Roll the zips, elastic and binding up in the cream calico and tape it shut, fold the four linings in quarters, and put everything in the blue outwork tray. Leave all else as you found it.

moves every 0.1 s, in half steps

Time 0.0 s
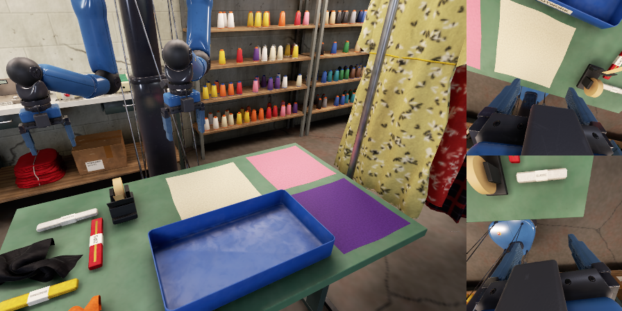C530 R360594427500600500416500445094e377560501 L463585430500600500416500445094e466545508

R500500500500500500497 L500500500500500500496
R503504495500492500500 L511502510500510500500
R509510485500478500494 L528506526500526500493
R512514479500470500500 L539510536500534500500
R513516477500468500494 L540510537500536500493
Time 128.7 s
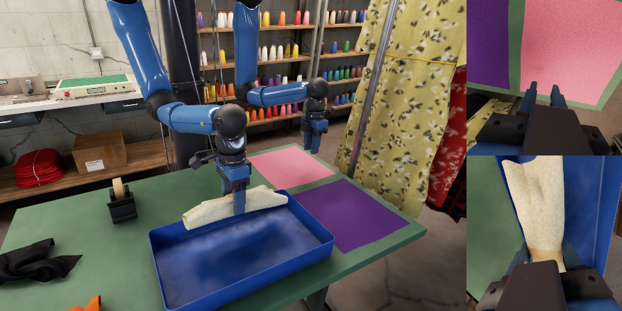C530 R500613379503600495542494410059e446565441 L573619465503600495459506591030e513576520

R525508437494500498500
R525508437492500498500
R526510441493500496500
R524512449495500496500
R520512456495500496500
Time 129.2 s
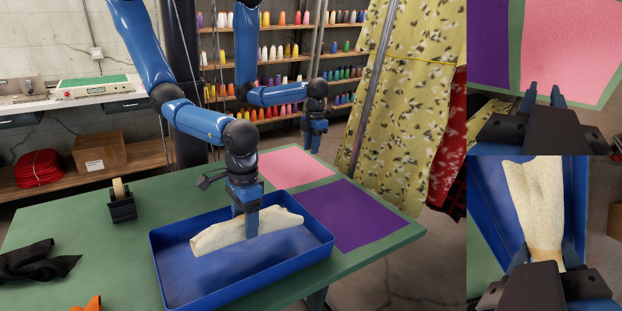C530 R507617363505599490542489410059e453556430 L573619465503600495459506591030e513576520

R515514463494500498500
R513520470494500498500
R511524476493500496500
R508530479493500496500
R508536481495500496500
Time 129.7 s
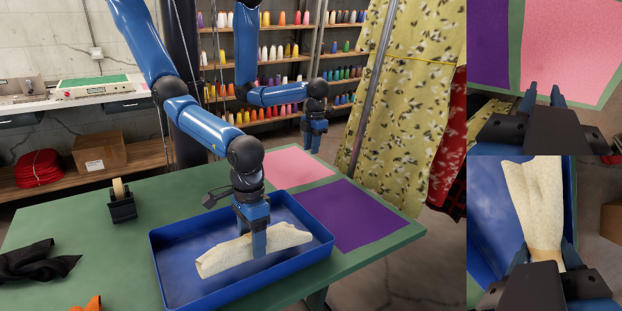C530 R511623354507599485542483411059e457550424 L573619465503600495459506591030e513576520

R507534485494500498500
R505530491494500498500
R503526497
R502520501
R500516500
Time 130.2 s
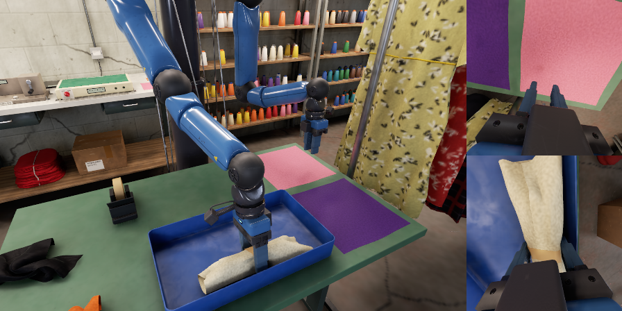C530 R512632352509598482541480411059e460545421 L573619465503600495459506591030e513576520

R500514500
R499514502
R500510500
hold
hold
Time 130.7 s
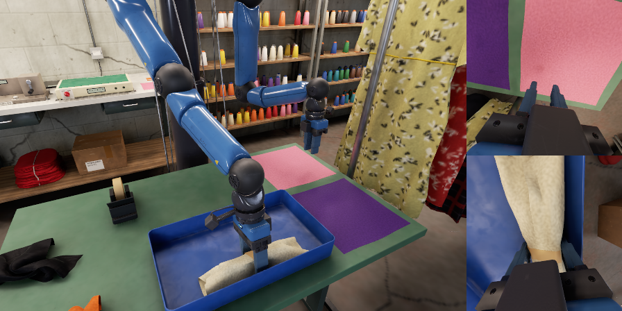C530 R512635352509598482541480411059e462541418 L573619465503600495459506591030e513576520

hold
R499500502
R499500504500500500510
R499498504500500500504
R499498504498500499510
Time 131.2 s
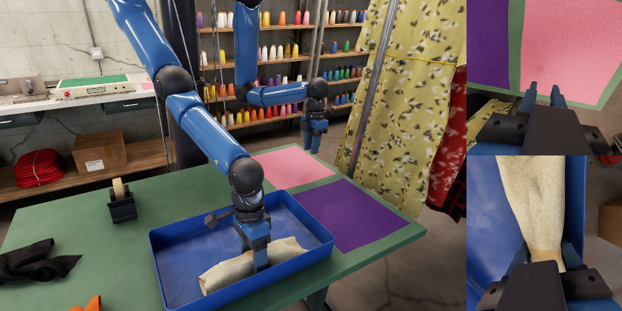C530 R512635353509598481541479411066e461543419 L573619465503600495459506591030e513576520

R499498504
R497498503500500500506
hold
R500500500500500500507
hold
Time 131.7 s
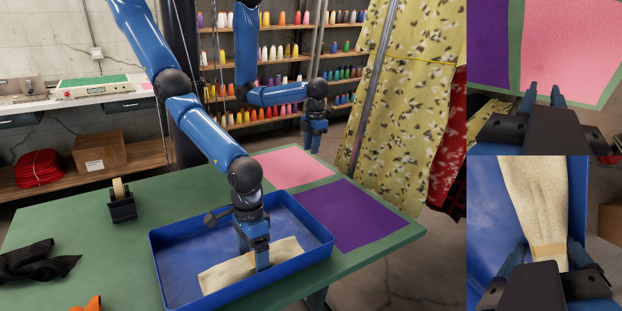C530 R512635353509598481542479411082e460545421 L573619465503600495459506591030e513576520

hold
hold
R499498502
R499490502
R499480504502500501500
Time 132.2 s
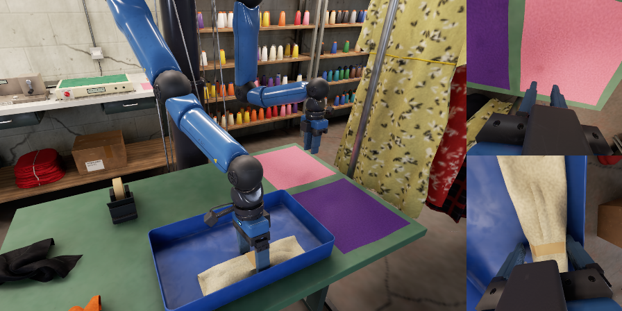C530 R512633353509598481542479411082e459547422 L573619465503600495459506591030e513576520

R496468507
R495458509
R495454511502500501500
R494456513
R494460519504500501500
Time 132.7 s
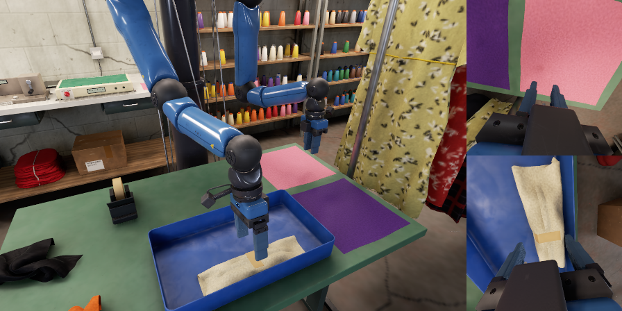C530 R510622356508598483542481411082e455553427 L573619465503600495459506591030e513576520

R498464529505500504500
R501466540507500504500
R499470544
R500482529504500501500
hold
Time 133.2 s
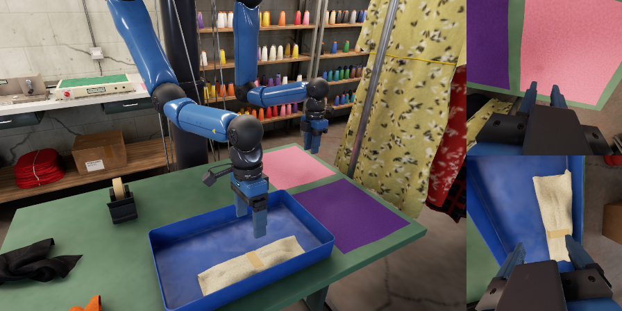C530 R510615365506599487542486410082e453558432 L573619465503600495459506591030e513576520

hold
R501500498
hold
hold
hold
R502498501
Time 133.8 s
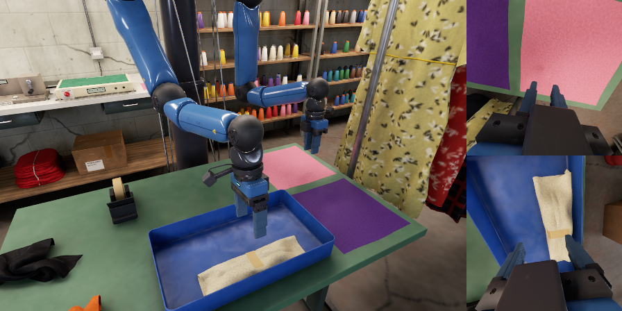C530 R510615365506599487542486410082e453557432 L573619465503600495459506591030e513576520

hold
hold
hold
B496500500
B483500500
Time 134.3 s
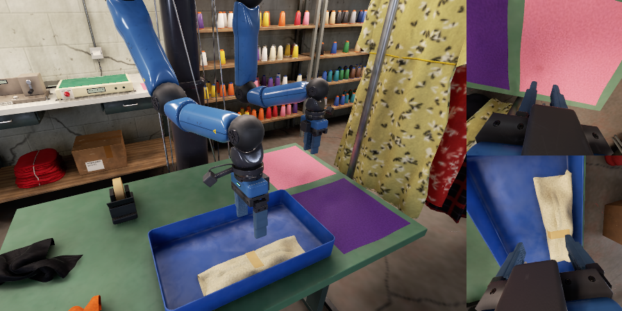C530 R510615366506599488542486410082e453557433 L573619466502600495459505591030e513576521

B468500500
R495492509 B458499501
B459499501
B468499500
B485500500
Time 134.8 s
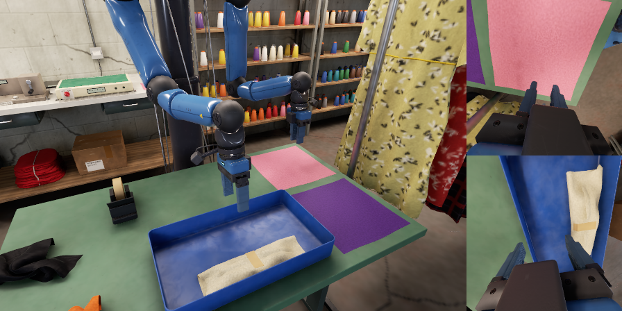C530 R501613386507599486542485410082e445557450 L563618486503600494459507591030e504576538

hold
hold
hold
hold
hold
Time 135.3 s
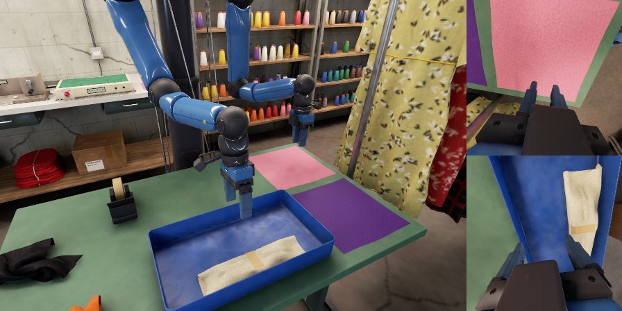C530 R503615382506599488542487410082e445557450 L565619482502600495459505591030e505576538

hold
hold
hold
hold
R517504534502500501497 L508508494 B500500500
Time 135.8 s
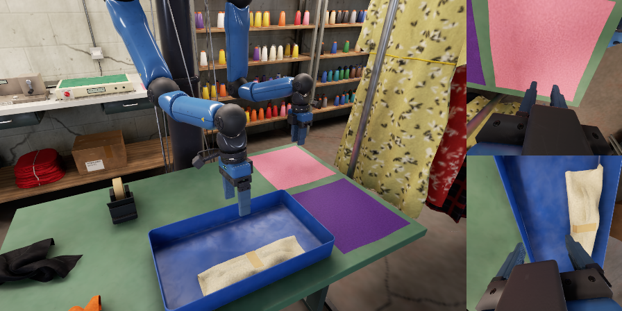C530 R503615384506599488542486410082e445557450 L565619483503600495459505591030e504576539

R532500574504500501500 L512512495502500501500
R537500591503500503500 L513514498
R537502586503500503500 L514514496
R536508582506500502497 L515516492502500501500
R535510577506500502500 L514516489502500501503
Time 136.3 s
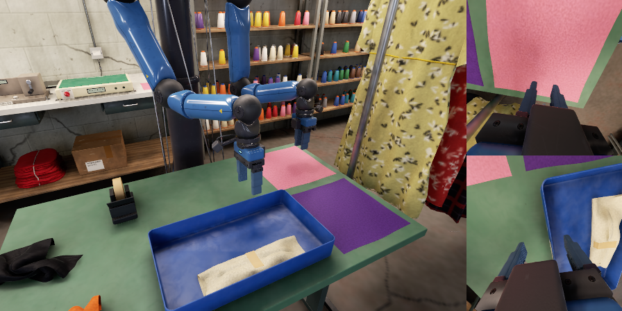C530 R513616408504600491542490410077e447561461 L568623482502600497458504591030e507576536

R534512573506500502497 L511514491502500501500
R534510575506500502500 L510512495
R534508575506500502497 L509512497501500502500
R532510574504500501500 L509512497
R532512572504500501497 L507514496502500501500
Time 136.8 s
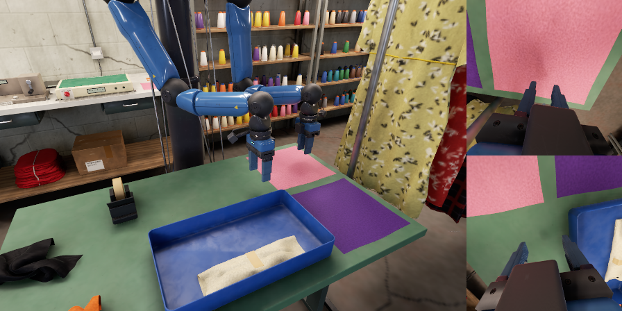C530 R522619428502600495542495410068e450562468 L571627480500600498458502591033e510576533

R534514573 L506514495
R538516576504500501497 L505512497
R537518578 L502512499502498501500
R536520576502500501497 L502512501
R532522572502500501500 L502512501502500501500
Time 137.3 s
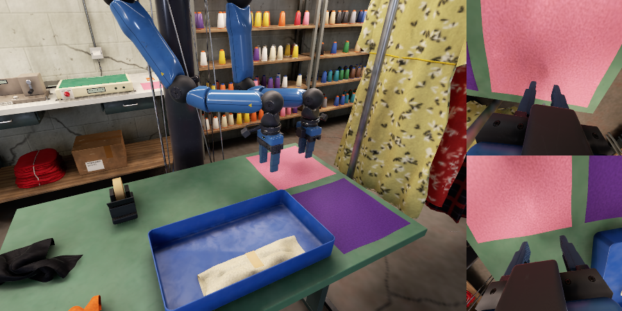C530 R532624449501600497542497409062e455561475 L572631480500600500458500591033e512576532

R530522566504500501497 L500512500
R528522559 L501510498
R520520546504500501497 L501510498
R515518534 L500510500
R512518522502500499497
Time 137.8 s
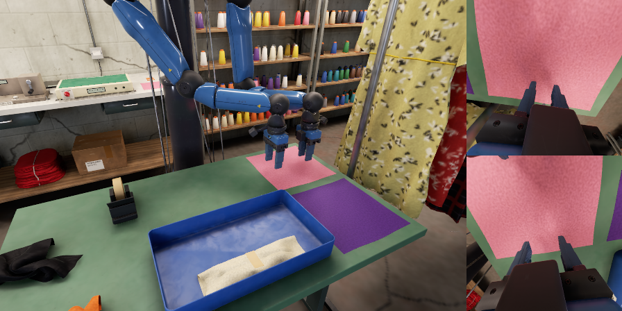C530 R538630462500600500542500409053e461558479 L572634479500600500458500591033e512576532

R506518516
R503516511500500500497
R502514507
R501508502500500500497
hold
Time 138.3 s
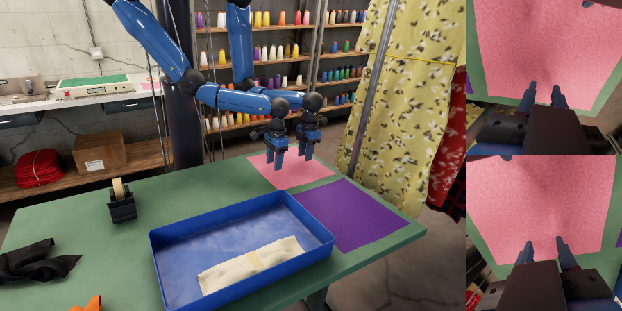C530 R539634464500600500542500409047e463557480 L572634479500600500458500591033e512576532

R500500500500500500497
hold
R500498500500500500497
hold
R500500500500500500497
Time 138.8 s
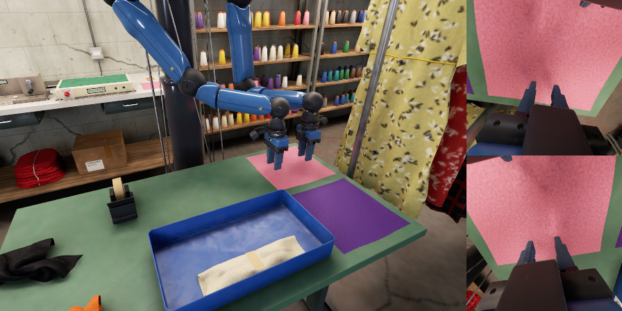C530 R539634464500600500542500409038e463557480 L572634479500600500458500591033e512576532

hold
R500500500500500500496
R500504500 L498504501
R498512501 L497512503
R498514501 L499514504
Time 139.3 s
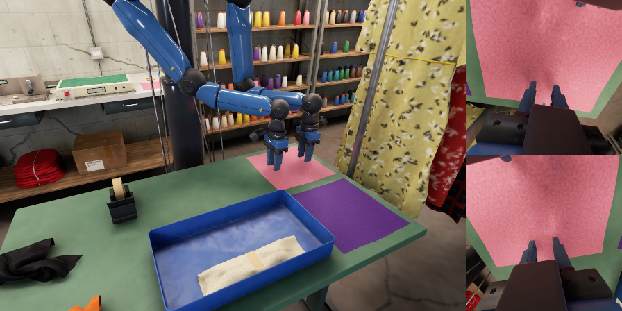C530 R539636464499600500542501409034e463556480 L572636480500600500458500591033e512576532

R499512502 L499514502
R501510502 L499512502
R499510502 L500508500
R500506500 L500506500
R500504500 L500506500
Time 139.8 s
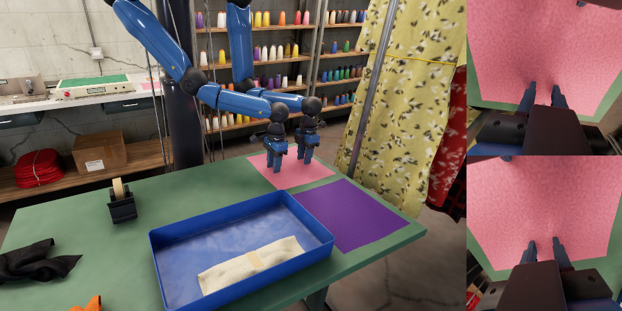C530 R539638464499600500542500409034e464556480 L572638480500600500458500591033e512576532

hold
hold
R500504500500500500496 L500502500500500500497
hold
hold
hold
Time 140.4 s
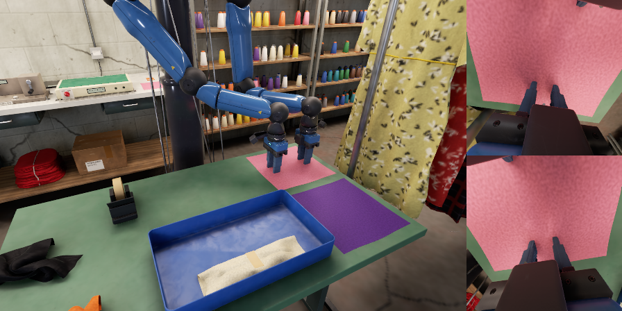C530 R539638464500600500542500409034e464556480 L572638480500600500458500591030e512576532

hold
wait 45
R498504499500500500495 L500502500500500500495
hold
hold
hold
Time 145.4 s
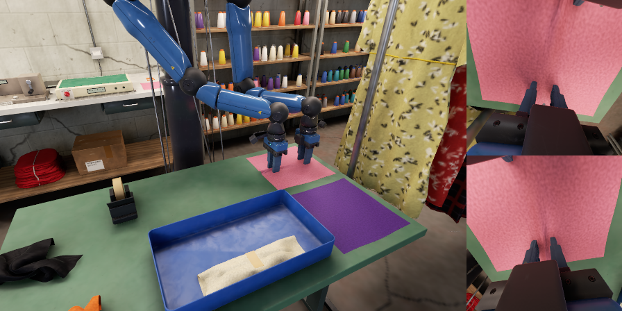C530 R539638464500600500542500409025e464556480 L572638480500600500458500591030e512576532

hold
hold
hold
hold
R500504500500500500496 L500502500500500500496
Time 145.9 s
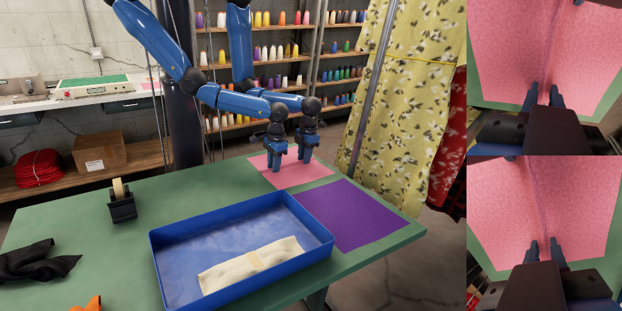C530 R539638464500600500542500409025e464556480 L572638480500600500458500591025e512576532

hold
hold
hold
R498504499500500500496 L500502500499500502496
hold
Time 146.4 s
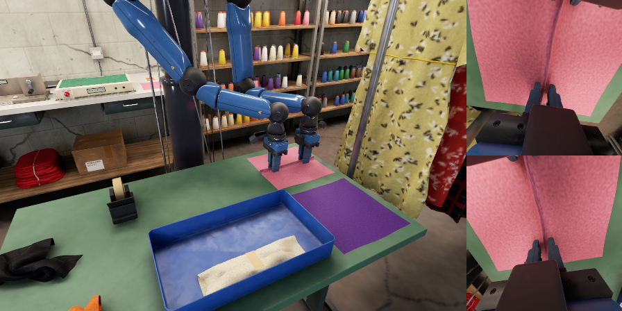C530 R539638464500600500542500409017e464556480 L572638480500600500458500591017e512576532

hold
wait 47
R498504499499500502495 L500502500500500500495
hold
hold
hold
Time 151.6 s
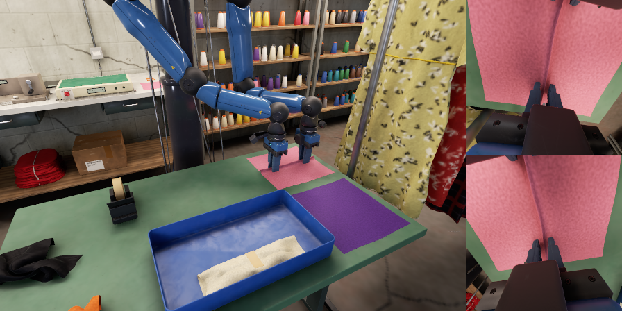C530 R539638464500600500542500409017e464556480 L572638480500600500458500591014e512576532

hold
hold
R498504499502500501497 L500502500500500500497
R498504499502500501497
R498504499500500500497
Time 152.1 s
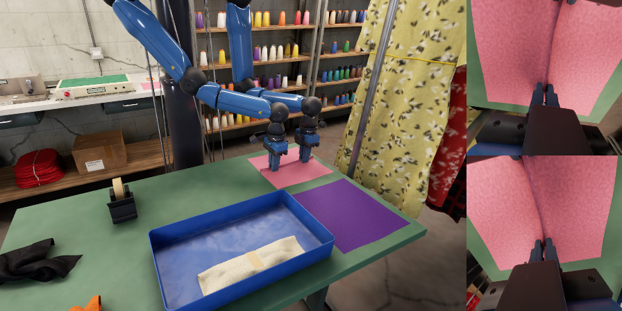C530 R539638464500600501542501409009e464556480 L572638480500600500458500591009e512576532

hold
hold
hold
R499504502500500500506
hold
